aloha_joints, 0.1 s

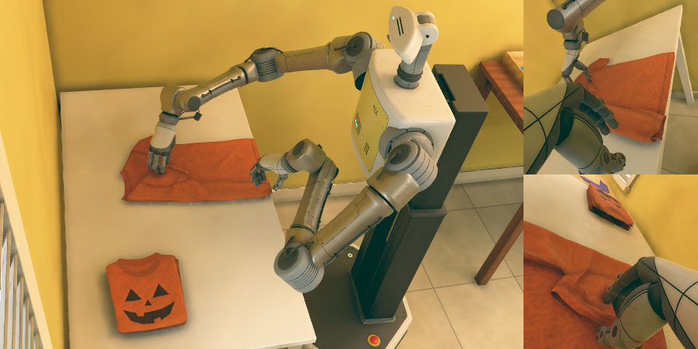R joints 39 42 -42 84 79 -55 -36, 687 -209 801, 3 6 -100, 43 90 7, 32, tips 15 27 134, 25 75 135, 6 75 135, -11 75 131. L joints 46 29 -86 141 11 -91 71, 367 -42 893, 0 0 -100, -76 65 0, 35, tips 14 -25 134, 25 -77 136, 7 -76 136, -12 -77 132. Torso joints 754. Base. Camera 754 1275 2365, -18 -66 -72, -98 14 12
[0.796, 0.508, -1.504, 2.458, 0.190, -1.594, 1.234, 0.34, 0.014, -0.025, 0.134, 0.025, -0.077, 0.136, 0.007, -0.076, 0.136, -0.012, -0.077, 0.132, 0.685, 0.731, -0.731, 1.470, 1.371, -0.964, -0.621, 0.31, 0.015, 0.027, 0.134, 0.025, 0.075, 0.135, 0.006, 0.075, 0.135, -0.011, 0.075, 0.131, 0.754, 0.000, 0.000, 0.000]

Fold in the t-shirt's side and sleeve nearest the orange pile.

[0.796, 0.508, -1.504, 2.458, 0.191, -1.594, 1.233, 0.34, 0.014, -0.025, 0.134, 0.025, -0.077, 0.136, 0.007, -0.076, 0.136, -0.012, -0.077, 0.132, 0.685, 0.732, -0.731, 1.470, 1.370, -0.964, -0.621, 0.24, 0.016, 0.032, 0.134, 0.025, 0.070, 0.135, 0.006, 0.070, 0.135, -0.011, 0.070, 0.131, 0.754, 0.000, 0.000, 0.000]
